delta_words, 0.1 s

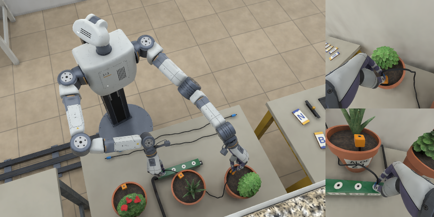R -17 1457 422, 35 94 -2, -3 -1 -100, 0, tips 15 36 124, 16 57 125, 6 44 74, -10 40 66, -21 39 60. L 342 1318 399, -12 93 -34, -93 1 37, 0, tips 16 -36 124, 17 -54 125, 7 -44 65, -10 -42 58, -22 -41 52. Base. Camera 1540, -1 87 49, 100 1 0

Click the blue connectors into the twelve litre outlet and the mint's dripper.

R down 6 near 1 tipaway 0 open 1t499503499i500498499m500500500r500500500l500500499 L right 1 down 12 tipaway 1 open 1t499496499i500502499m500500504r500500503l501501503 B500500500
